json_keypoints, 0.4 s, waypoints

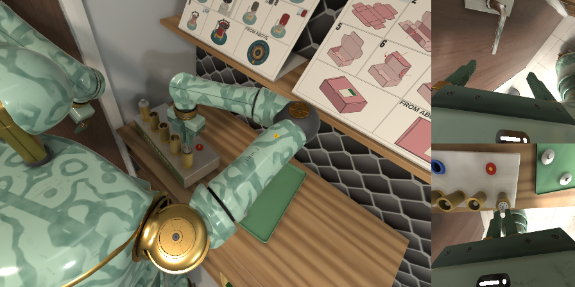R 405 -105 212, -1 0 -100, -29 -96 0, 10. L 310 251 283, 2 67 -74, -25 -72 -65, 110. Base. Camera -32 -308 772, 63 15 -76, 32 -94 8
{"right": {"points": [406.2, -104.6, 332.2, 409.8, -90.3, 212.1, 401.1, -119.4, 212.2]}, "left": {"points": [306.7, 170.5, 372.1, 293.2, 204.2, 240.6, 325.9, 297.2, 325.3]}, "base": [0.0, 0.0, 0.000]}

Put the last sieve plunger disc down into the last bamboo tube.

{"right": {"points": [405.7, -104.7, 303.9, 407.9, -95.1, 183.9, 402.0, -114.7, 183.9]}, "left": {"points": [307.3, 170.3, 371.8, 293.7, 204.1, 240.2, 326.5, 297.1, 325.0]}, "base": [0.3, -0.4, 0.001]}
